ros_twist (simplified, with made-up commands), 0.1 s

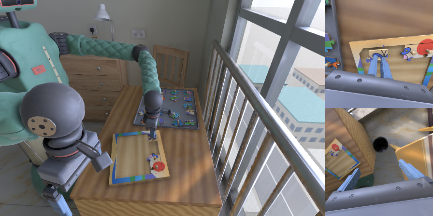R 828 -595 324, 0 0 -100, 0 -100 0, 110. L 839 -129 69, -1 0 -100, 12 -99 0, 10. Base. Camera 1053 -780 702, -21 80 -56, 96 26 2

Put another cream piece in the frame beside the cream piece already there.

right_twist: {linear: {x: 0.000, y: 0.000, z: 0.000}, angular: {x: 0.00, y: 0.00, z: 0.00}}
right_gripper: {position: 0.110}
left_twist: {linear: {x: 0.058, y: -0.160, z: -0.025}, angular: {x: 0.02, y: 0.01, z: 0.03}}
left_gripper: {position: 0.000}
cmd_vel: {linear: {x: 0.000, y: 0.000}, angular: {z: 0.00}}
